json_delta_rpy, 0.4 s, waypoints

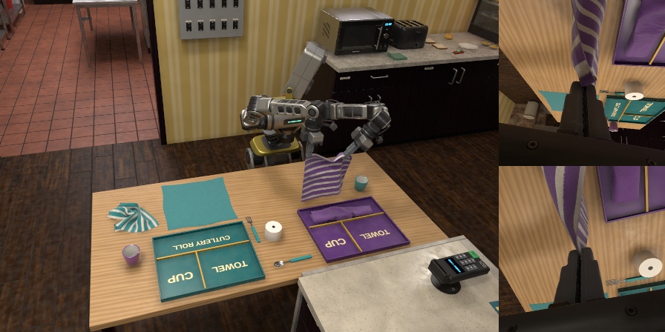R 502 -108 273, 0 0 -100, 100 -1 0, 2. L 503 76 240, -13 -55 -83, 97 -26 2, 2. Base. Camera 1708 -798 1178, -77 27 -58, 30 95 4

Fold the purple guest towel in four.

{"right": {"position": {"x": -10.0, "y": 1.2, "z": 7.7}, "rotation": {"roll": 0.0, "pitch": 0.1, "yaw": 0.0}, "grip": 0.03}, "left": {"position": {"x": -9.3, "y": -1.1, "z": 9.4}, "rotation": {"roll": 5.7, "pitch": -1.8, "yaw": -14.7}, "grip": 0.03}}
